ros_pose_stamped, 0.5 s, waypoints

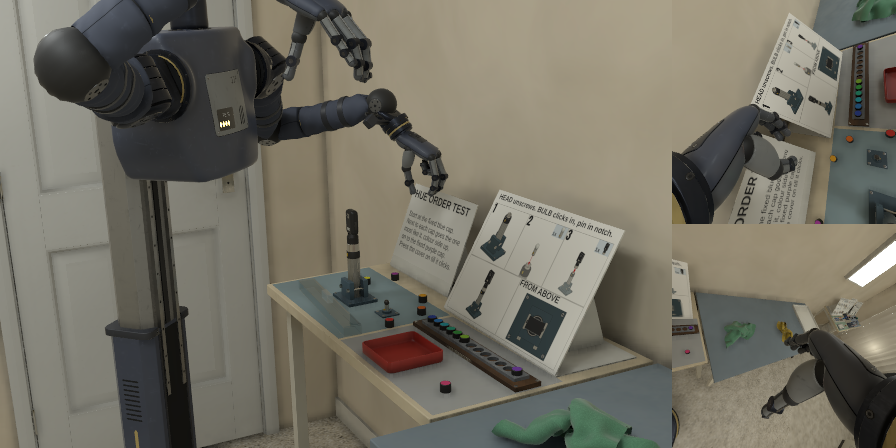R 448 -284 605, 0 0 -100, 100 0 0, 96, tips 15 -12 123, 21 106 124, 4 106 125, -13 107 122, -28 104 102. L 358 452 270, 1 -1 -100, -100 9 -1, 33, tips 15 -23 124, 24 -70 125, 6 -71 125, -10 -40 66, -21 -40 59. Base. Camera 944 -1421 705, -38 89 -25, 92 39 -4
right_pose: {position: {x: 0.4484, y: -0.2839, z: 0.6048}, orientation: {x: -0.707, y: -0.707, z: 0.000, w: 0.000}}
right_gripper: {position: 0.0960}
right_thumb: {thumb_x: 0.0149, thumb_y: -0.0120, thumb_z: 0.1231}
right_index: {index_x: 0.0211, index_y: 0.1056, index_z: 0.1242}
right_middle: {middle_x: 0.0039, middle_y: 0.1063, middle_z: 0.1253}
right_ring: {ring_x: -0.0125, ring_y: 0.1067, ring_z: 0.1216}
right_little: {little_x: -0.0281, little_y: 0.1044, little_z: 0.1022}
left_pose: {position: {x: 0.3577, y: 0.4516, z: 0.2696}, orientation: {x: -0.675, y: 0.738, z: -0.006, w: 0.002}}
left_gripper: {position: 0.0326}
left_thumb: {thumb_x: 0.0150, thumb_y: -0.0229, thumb_z: 0.1242}
left_index: {index_x: 0.0235, index_y: -0.0703, index_z: 0.1252}
left_middle: {middle_x: 0.0061, middle_y: -0.0707, middle_z: 0.1247}
left_ring: {ring_x: -0.0097, ring_y: -0.0404, ring_z: 0.0658}
left_little: {little_x: -0.0215, little_y: -0.0396, little_z: 0.0592}
base: {forward: 0.0000, left: 0.0000, turn_left: 0.000}

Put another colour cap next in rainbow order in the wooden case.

right_pose: {position: {x: 0.4491, y: -0.2847, z: 0.6044}, orientation: {x: -0.707, y: -0.707, z: 0.000, w: 0.000}}
left_pose: {position: {x: 0.2305, y: 0.5067, z: 0.1377}, orientation: {x: -0.629, y: 0.777, z: 0.000, w: 0.001}}
left_gripper: {position: 0.0327}
left_thumb: {thumb_x: 0.0150, thumb_y: -0.0221, thumb_z: 0.1239}
left_index: {index_x: 0.0236, index_y: -0.0708, index_z: 0.1252}
left_middle: {middle_x: 0.0061, middle_y: -0.0715, middle_z: 0.1247}
left_ring: {ring_x: -0.0097, ring_y: -0.0404, ring_z: 0.0655}
left_little: {little_x: -0.0212, little_y: -0.0395, little_z: 0.0586}
base: {forward: -0.0001, left: 0.0000, turn_left: 0.000}
